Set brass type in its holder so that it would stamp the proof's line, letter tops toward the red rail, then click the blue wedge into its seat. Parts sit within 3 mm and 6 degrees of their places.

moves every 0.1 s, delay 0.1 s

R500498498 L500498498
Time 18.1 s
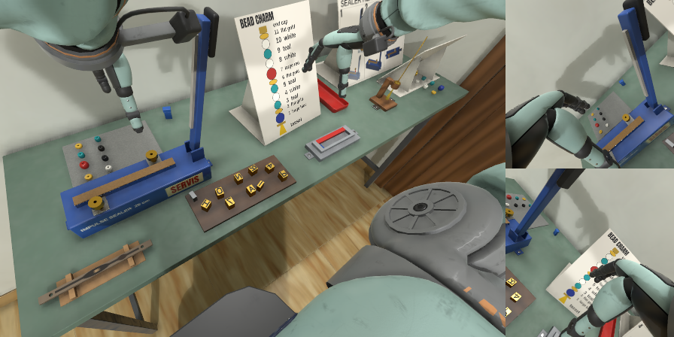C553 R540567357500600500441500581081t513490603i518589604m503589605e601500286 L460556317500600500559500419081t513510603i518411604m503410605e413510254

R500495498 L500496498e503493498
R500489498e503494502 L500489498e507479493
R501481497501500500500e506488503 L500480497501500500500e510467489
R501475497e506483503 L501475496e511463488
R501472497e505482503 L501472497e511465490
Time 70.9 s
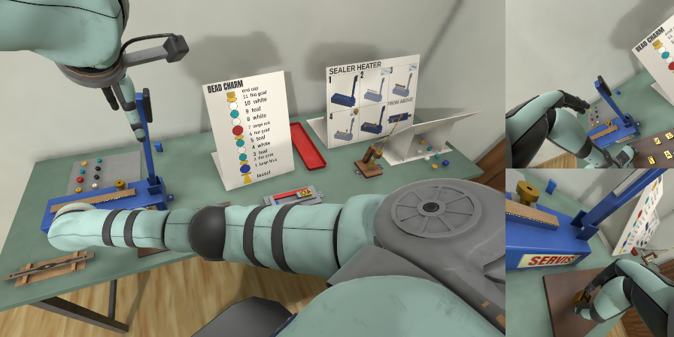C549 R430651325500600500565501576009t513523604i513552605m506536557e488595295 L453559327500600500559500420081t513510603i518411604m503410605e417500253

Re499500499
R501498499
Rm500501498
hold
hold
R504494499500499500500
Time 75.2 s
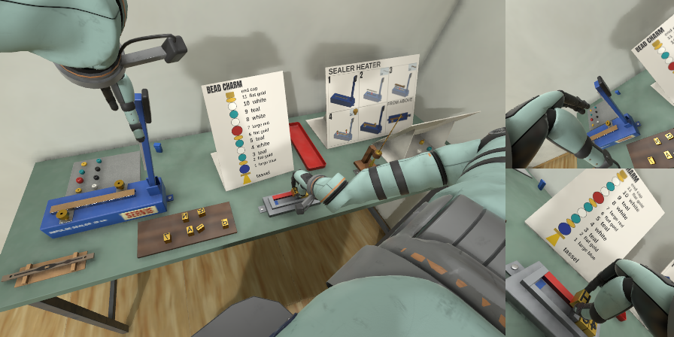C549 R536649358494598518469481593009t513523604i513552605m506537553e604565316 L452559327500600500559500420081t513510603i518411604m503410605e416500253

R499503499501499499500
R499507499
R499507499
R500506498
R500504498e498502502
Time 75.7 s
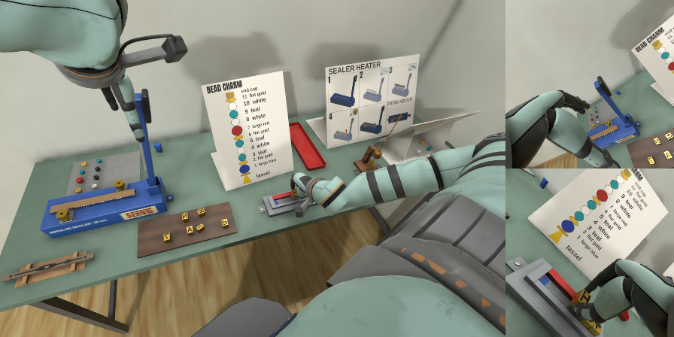C549 R536653358494598518468481593009t513523604i513552605m506537553e603569316 L452559327500600500559500420081t513510603i518411604m503410605e416500253

R500502497t502509498i501493498e498501502
hold
R501499497498500499500
R500500499494500498500
R499501502491500497500
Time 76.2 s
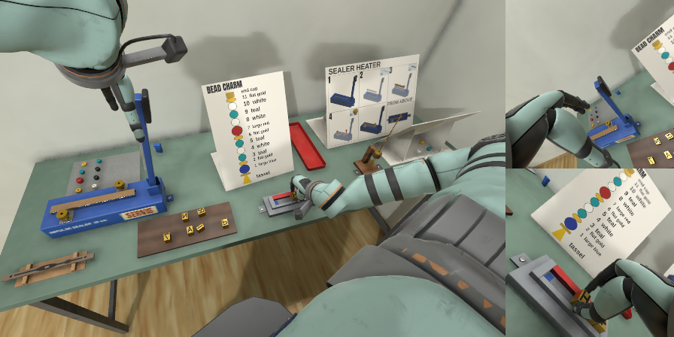C549 R536655358495599516468484593009t514524604i513553605m506537553e602568317 L452559327500600500559500420081t513510603i518411604m503410605e416500253

R499502503490500497500
R499502503489500497500
R500501502
R501499501498500499500
R502499500
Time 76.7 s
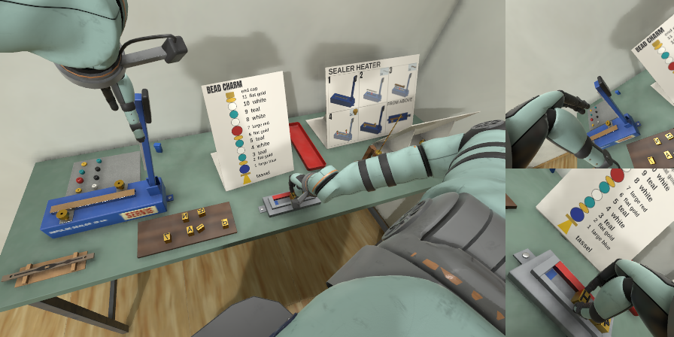C549 R536656359500600500468500595009t514523605i513552605m506537553e600566321 L452559327500600500559500420081t513510603i518411604m503410605e416500254

R502499500
hold
hold
hold
Rt500504499i501496499
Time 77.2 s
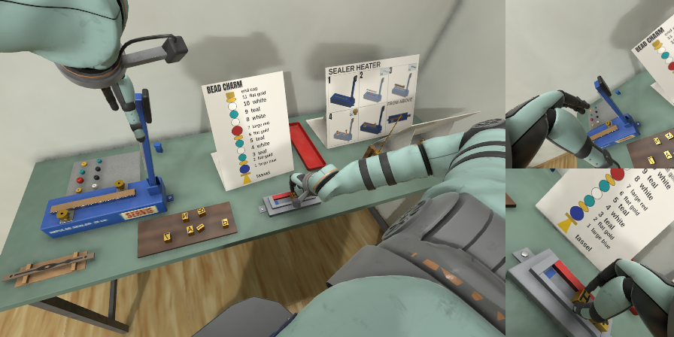C549 R537656359500600500468500595009t514523605i513552605m506537553e600566321 L452559327500600500559500420081t513510603i518411604m503410605e416500254

Rt499500500i500499500
Rt500499500i500501500
R500498499t500499500i499502500
Rt501498500i500503500
R500497499t500498500i500503500
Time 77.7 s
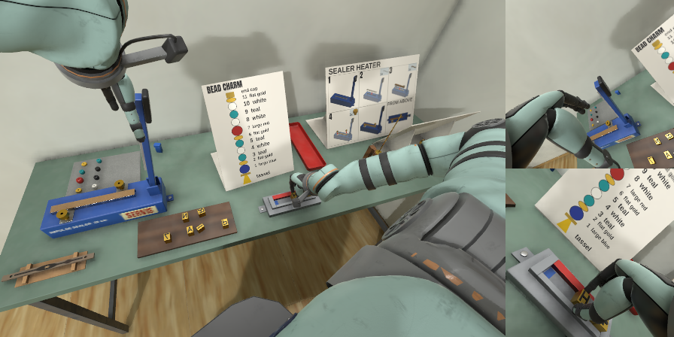C549 R537656359500600500468500595013t514521605i513554605m506537553e600566321 L452559327500600500559500420081t513510603i518411604m503410605e416500253

R499488498t499493500i500508500m500500503
R496479497t499495500m500500505
R485474493t499497500i500506500m500500506
R472474488m499500505
R461481484m499500504
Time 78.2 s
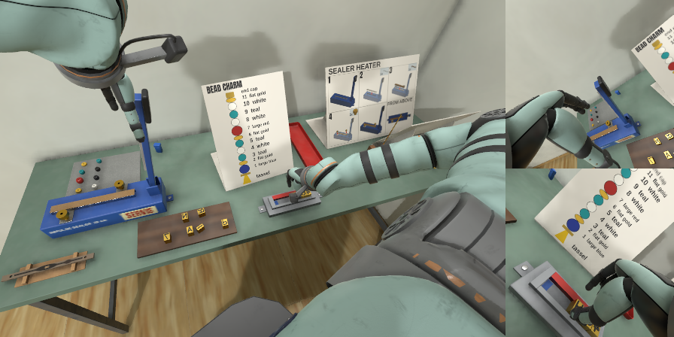C549 R530646357500600500468500595022t513515605i513562605m506537559e599562322 L452559327500600500559500420081t513510603i518411604m503410605e416500253

R454488481m500499503
R451492480m500500502e474535513
R451494480m500500501e468537513
R450496480e463538511
R450497480
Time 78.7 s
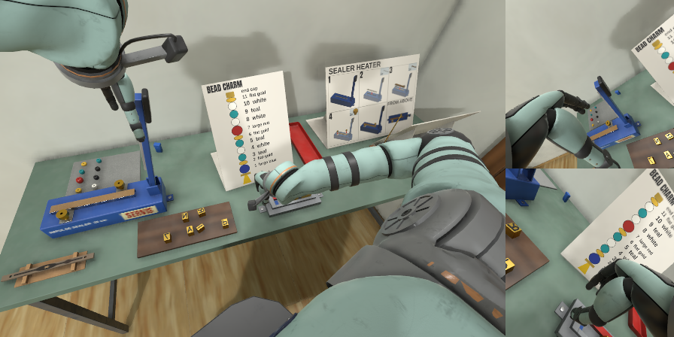C549 R504643346500600500468500595022t513515605i513563605m505537562e584581329 L452559327500600500559500420081t513510603i518411604m503410605e416500253

R451498479
R451499480
R451499480
R451500480e450523498
R453502480e451517497
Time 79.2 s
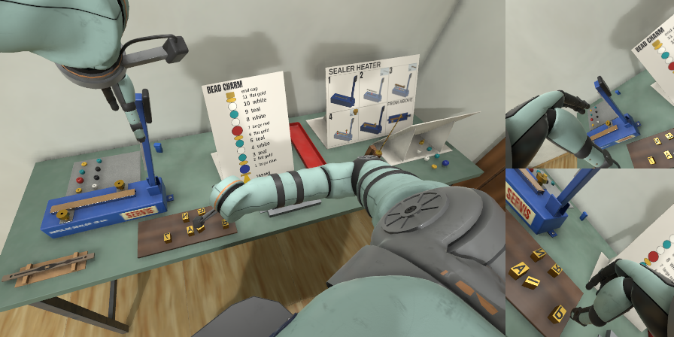C549 R476643336501600500468500595022t513515605i513563605m505537562e557599329 L453559327500600500559500420081t513510603i518411604m503410605e416500254

R457504482501499501500
R465508485
R474511489
R485512493
R495512496
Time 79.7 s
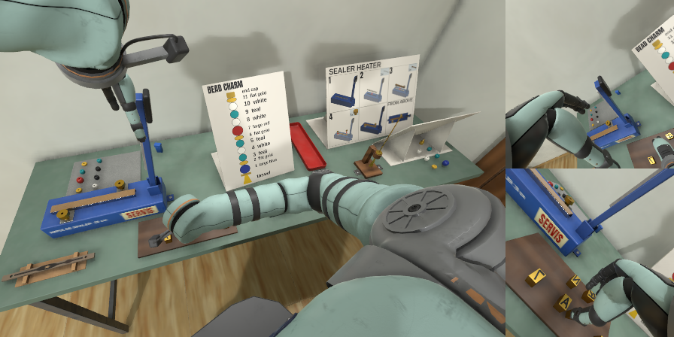C549 R459649329500600501467500595022t513515605i513563605m505537562e540605325 L453559327500600500559500420081t513510603i518411604m503410605e417500254

R500507499
hold
hold
hold
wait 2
R499498498
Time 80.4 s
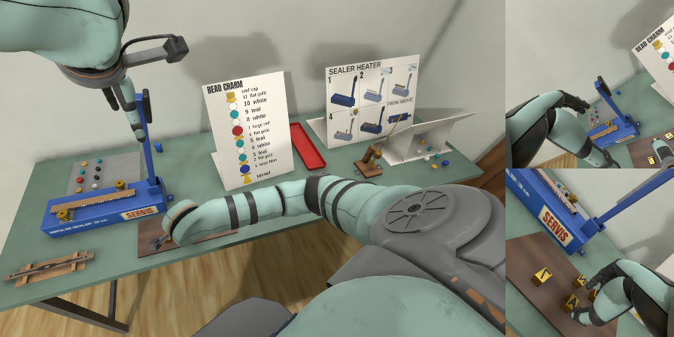C549 R459651329500600501467499594022t513515605i513563605m505537562e540605324 L453559327500600500559500420081t513510603i518411604m503410605e417500254

hold
hold
hold
R500506499
R500513499
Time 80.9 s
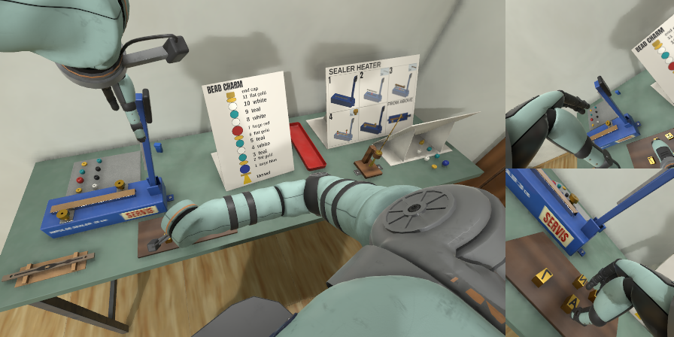C549 R459652329500600501467499594022t513515605i513563605m505537562e539605324 L453559327500600500559500420081t513510603i518411604m503410605e417500254

R500513499
R500510499e498498502
R500506499e498498502
R500503500
hold
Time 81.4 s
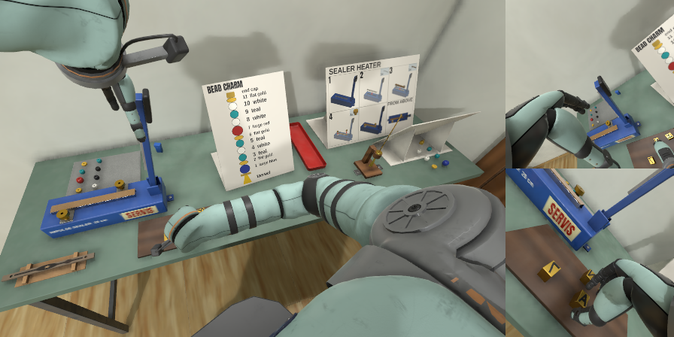C549 R459658329500600501467499594022t513515605i513563605m505537562e539605324 L453559327500600500559500420081t513510603i518411604m503410605e417500254

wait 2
R501499499t500506500i500495500
R500500499
Rt500506500i500495500
Rt500505500i500495500
Rt500505500i500495500
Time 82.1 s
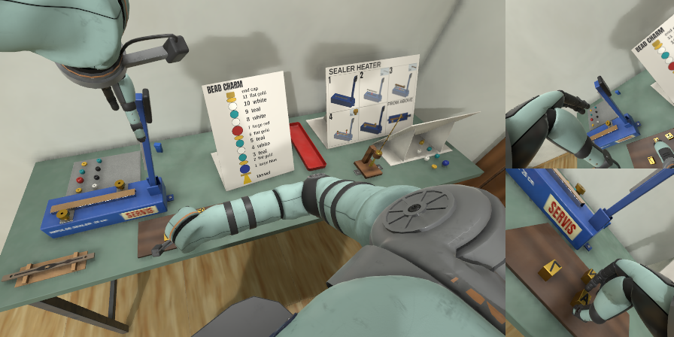C549 R459658329500600501467499594014t513521605i513558605m505537562e539606324 L453559327500600500559500420081t513510603i518411604m503410605e417500254

Rt499505500i500495500
Ri500495500
Rt500504499i500496499
Rt501508497i501493497m500500498
R501498499t501509497i501492497m500500497
R501496498t501510497i501491497
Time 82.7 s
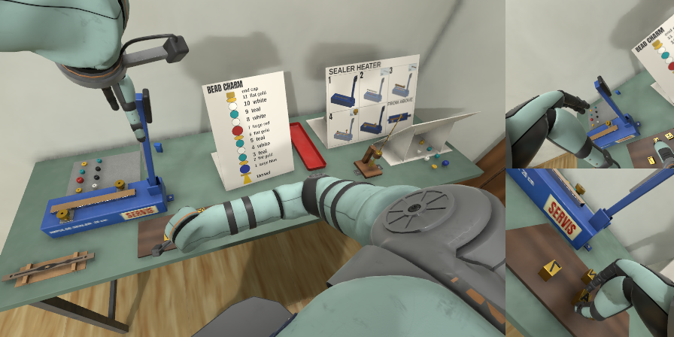C549 R459658329500600501467499594008t513525605i513554605m505537561e539606324 L453559327500600500559500420081t513510603i518411604m503410605e417500254

R500492498i501491498m500500497
R500487499
R500483499m500500497
R500482499
R499484499
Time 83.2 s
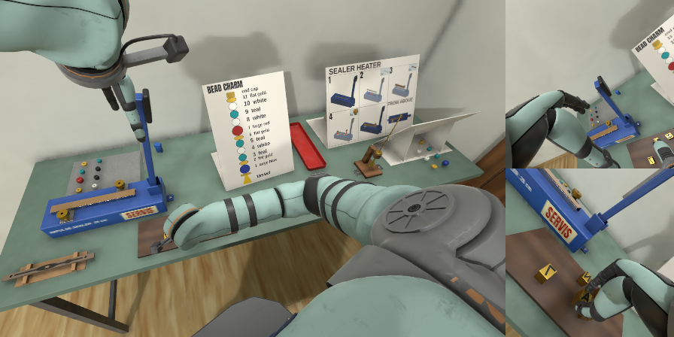C549 R459653329500600500467499594008t513525604i513554605m505537557e540605324 L453559327500600500559500420081t513510603i518411604m503410605e417500254

R500490499m500500498
hold
R500498499
Rm500501498
R500497499
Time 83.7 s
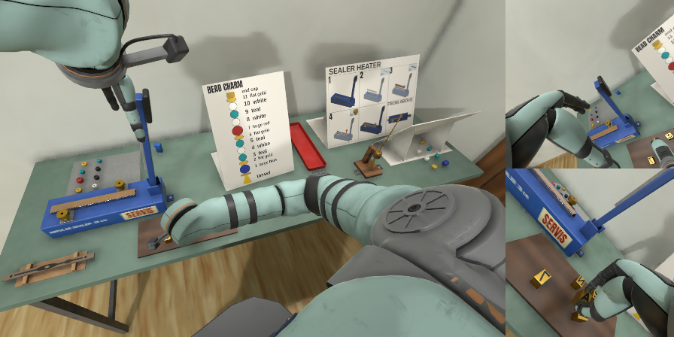C549 R459649329500600501467499594008t513525604i513554605m505537554e539605324 L453559327500600500559500420081t513510603i518411604m503410605e417500254

R504490500e502496504
R510483502e508494507
R523483507501500500500e522493508
R537488512503500501500e537490508
R546492515504500501500e547485507
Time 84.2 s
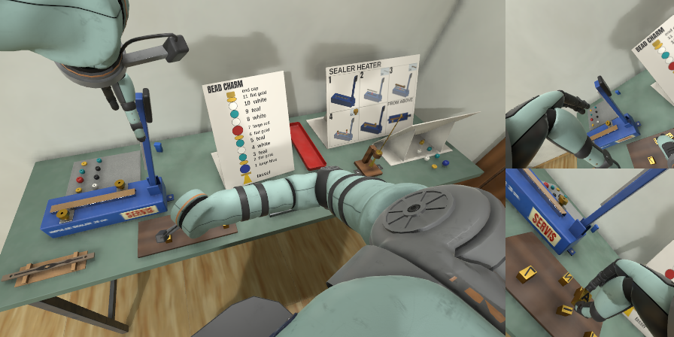C549 R469643333499600503467497594008t513525604i513554605m505538553e550601328 L453559327500600500559500420081t513510603i518411604m503410605e417500253

R549495516503501501500e550480506
R550497517503501501500e551476504
R550498517504500500500e551472501
R550498517504500500500e548468498
R550498517503501501500e546463495
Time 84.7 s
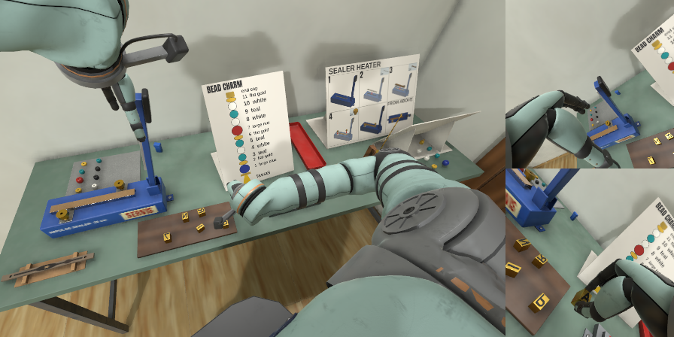C549 R496642343497599510468490594008t513525604i513554605m505538553e578587329 L453559327500600500559500420081t513510603i518411604m503410605e416500253

R550499517503501501500e542462492
R550500517504500501500e537461489
R548502516504500501500e530462489
R545503515503501501500
R538506512503501500500
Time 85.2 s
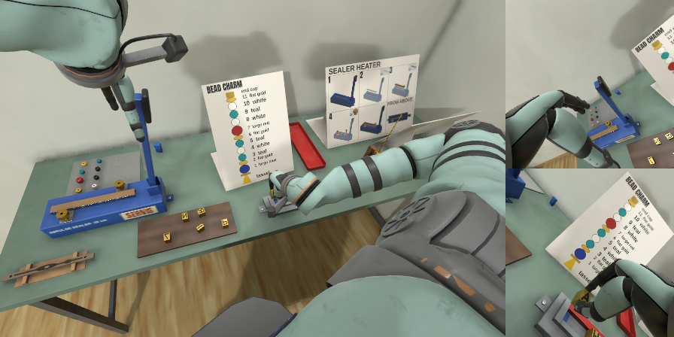C549 R523644353494599516469483594008t513525604i513554605m505538553e597566323 L452559327500600500559500420081t513510603i518411604m503410605e416500253

R529508509
R517510505501500500500
R506511502
R501507499501500500500
hold
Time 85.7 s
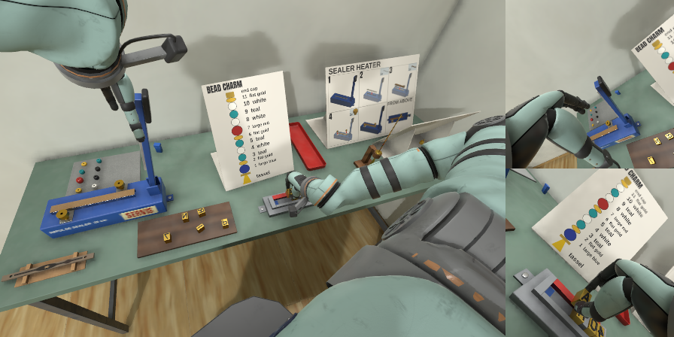C549 R532649356494598518469481593008t513525604i513554605m505538553e600565321 L452559327500600500559500420081t513510603i518411604m503410605e416500253

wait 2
R500498499
hold
R500502499
R499507499501499499500
R500507499
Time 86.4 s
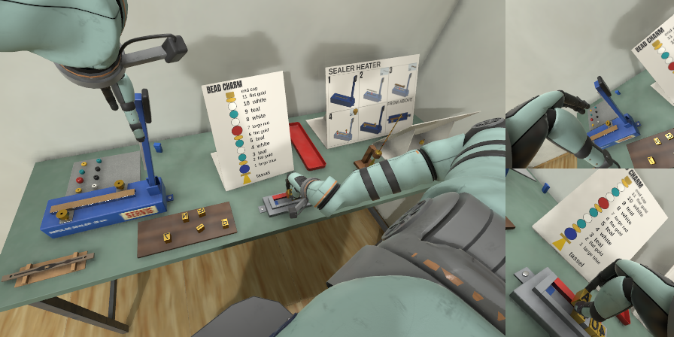C549 R532651356494598518468481593008t513525604i513554605m505538553e600567320 L452559327500600500559500420081t513510603i518411604m503410605e416500253

R500505498
R500504497
hold
R501500497
R500500497498500499500
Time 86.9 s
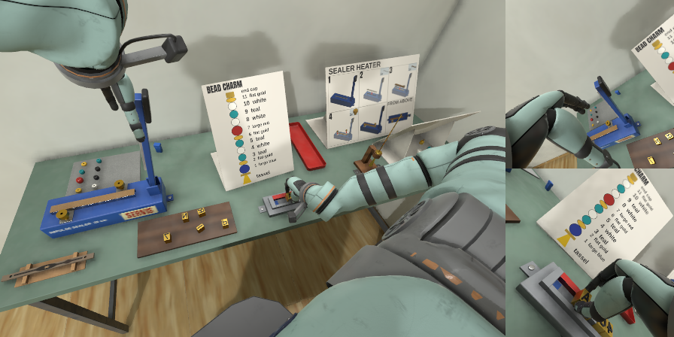C549 R532654356495598519468481593008t513525604i513554605m505538553e600569320 L452559327500600500559500420081t513510603i518411604m503410605e416500253

R499500499494500498500
R499501501491500497500t500508498i502490497
R499502503490500496500
R499502503490500496500
R500500501493500498500
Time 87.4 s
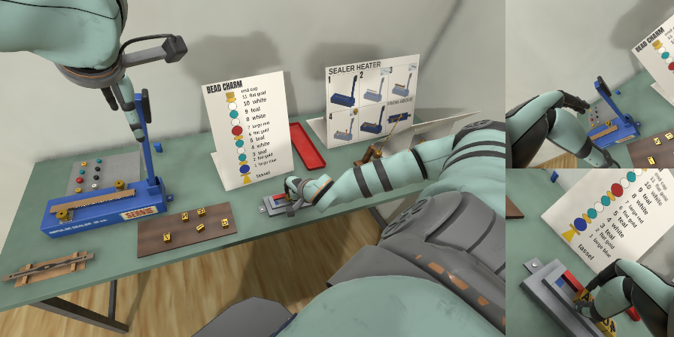C549 R532656356500600505467495594008t513525604i513554605m505538553e597566323 L452559327500600500559500420081t513510603i518411604m503410605e416500253

R501498500
R502498500
R502498500
R501498499
hold
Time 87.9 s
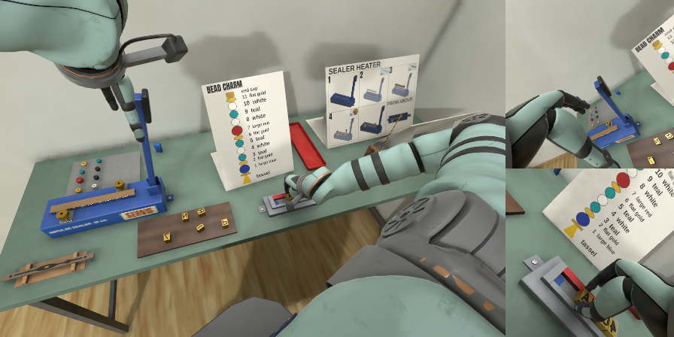C549 R533656357501600500467500594008t513525604i513554605m505538553e597565324 L452559327500600500559500420081t513510603i518411604m503410605e416500253

hold
hold
Rt500504499i500495499
Rt501500500i500500501
Rt500499500i500501500
Rt500498500i500501500
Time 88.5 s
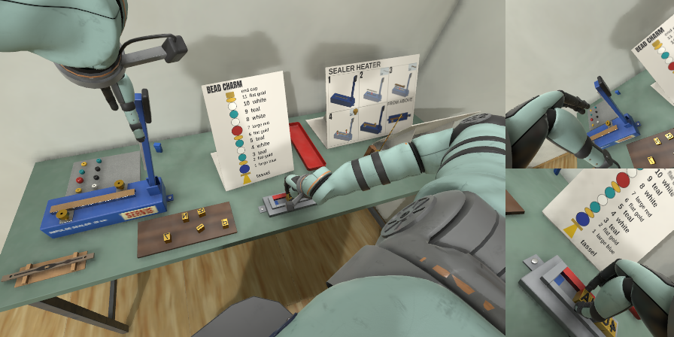C549 R533656357501600501467500594010t513524605i513555606m505538553e597565324 L452559327500600500559500420081t513510603i518411604m503410605e416500253

R500498499t500498500i501502499
R500496499t500497500i500503500
R499488498t500493500i500507500m500499503
R497479498500498500500m500500505
R488475497500492500500m500500505
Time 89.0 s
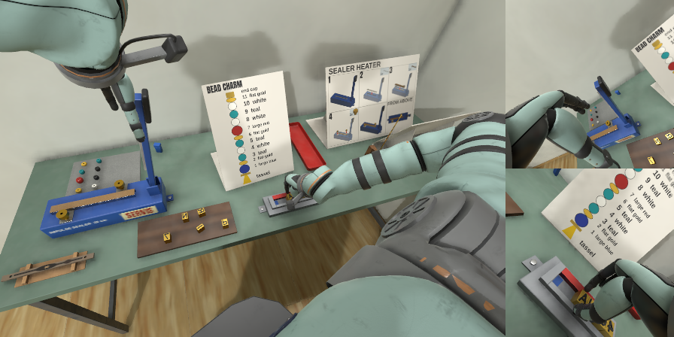C549 R532653357501600500467500594017t513519605i513560606m505537554e598562324 L452559327500600500559500420081t513510603i518411604m503410605e416500253

R477475495500485500500m500500505
R467481493500477500500m500499504e491490510
R459487491500471500500m500499504
R455491490499469501500
R454494490499469501500
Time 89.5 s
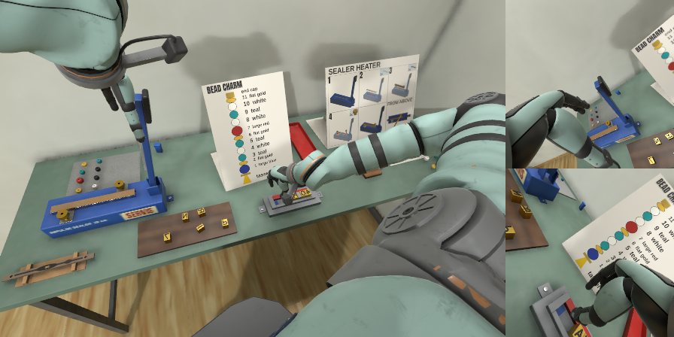C549 R516644354501600501433500574021t513516605i513563606m505536562e592559330 L452560327500600500559500420081t513510603i518411604m503410605e416501254

R454496491500468500500
R455497491500468500500
R455498490499468501500
R454498489499468501500
R454499490500468500500
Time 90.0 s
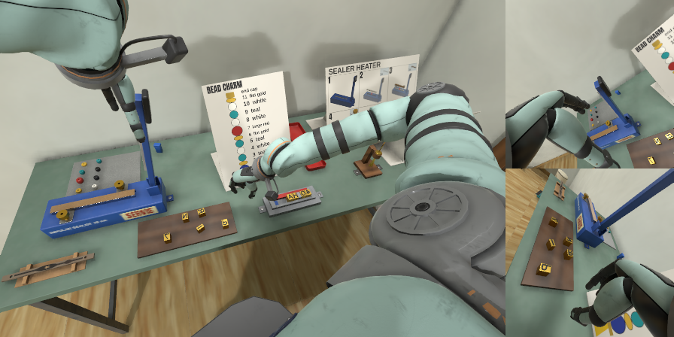C549 R491643349500600500402500521021t513516605i513563606m505536562e572558341 L452559327500600500559500420081t513510603i518411604m503410605e416500253

R456500492501470500500e442488519
R460501493501472500500e458509509
R464503492500475500500e470526502
R472507491499480500500e475528499
R480511493499485500500e479526497
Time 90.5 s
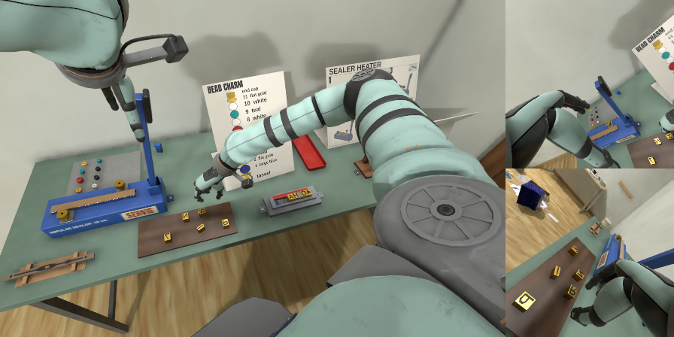C549 R469645345500600500405500469021t513516605i513563606m505536562e550563346 L453559327500600500559500420081t513510603i518411604m503410605e417500253

R488512496500491501500e486519497
R495511497e492513497
R499506498
hold
hold
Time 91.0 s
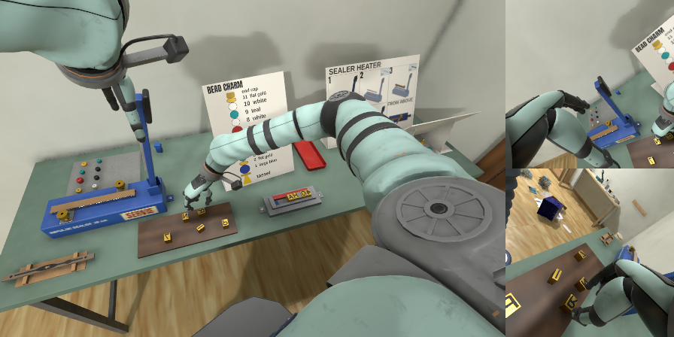C549 R464651344500600500409500459021t513516605i513563606m505536562e546569345 L453560327500600500559500420081t513510603i518411604m503410605e416500253

hold
R500506498
R500514498
R500514499
R500510498
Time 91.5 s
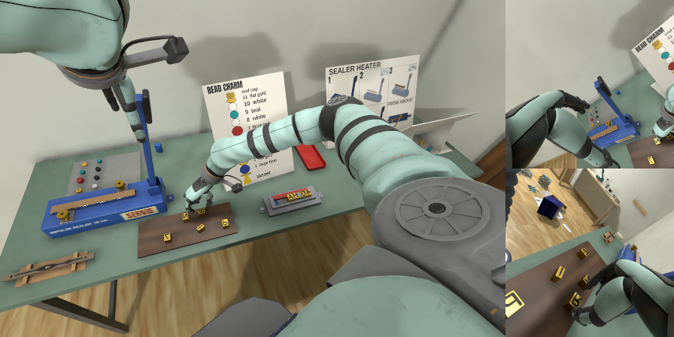C549 R464655344500600500409500459021t513516605i513563606m505536562e545573344 L453560327500600500559500420081t513510603i518411604m503410605e416500253

R500506498
R500503498
hold
R500499499
R500499499500499499500
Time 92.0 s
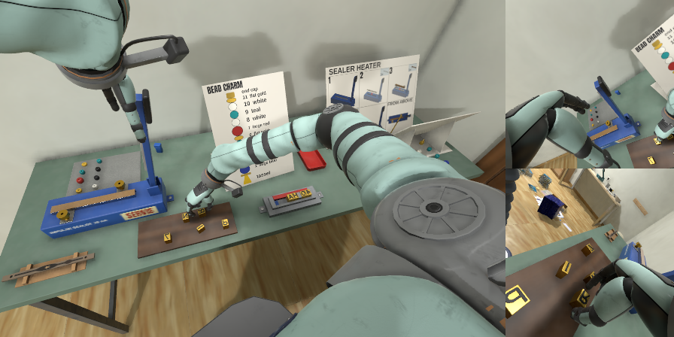C549 R464658344500600500409500459021t513516605i513563606m505536562e545575343 L453560327500600500559500420081t513510603i518411604m503410605e416500253

hold
hold
Rt500503500i500497500
R500499499t500506500i500494500
hold
Rt500505500i500494500
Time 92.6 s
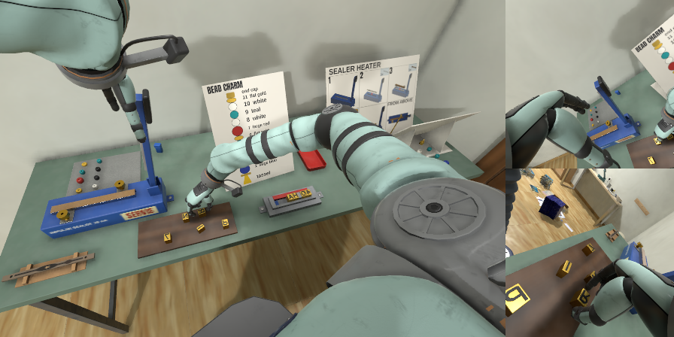C549 R464659344500600500409500458016t513519605i513559606m505536562e544575343 L453560327500600500559500420081t513510603i518411604m503410605e416500253

Rt500505500i500494500
Rt500504500i500494500
Rt500505500i500494500
Rt500503499i500496499
Rt500507498i501492497m500500498
